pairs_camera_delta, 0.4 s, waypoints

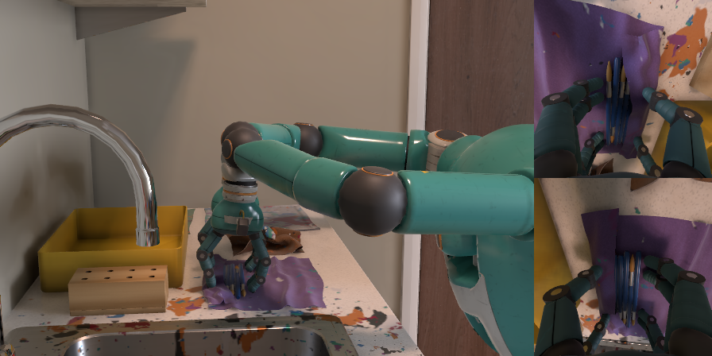R -70 160 1270, -9 98 17, 99 7 13, 57, tips 0 -38 146, 12 37 147, -12 36 147. L -61 181 1162, -9 98 17, -99 -7 -12, 55, tips 0 37 146, 12 -35 146, -12 -35 146. Base. Camera 412, -1 -98 -18

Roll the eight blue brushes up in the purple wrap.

R: position x=+0 y=+2 z=+0 rotation rx=+0.1 ry=+0.0 rz=-0.5 grip=+1 thumb thumb_x=+0 thumb_y=+1 thumb_z=+0 index index_x=+0 index_y=+1 index_z=+0 middle middle_x=+0 middle_y=+1 middle_z=+0 | L: position x=+0 y=+2 z=+0 rotation rx=+0.0 ry=+0.0 rz=+0.1 grip=+1 thumb thumb_x=+0 thumb_y=+0 thumb_z=+0 index index_x=+0 index_y=-1 index_z=+0 middle middle_x=+0 middle_y=-2 middle_z=+1 | base forward=+0 left=+0 turn_left=+0.0
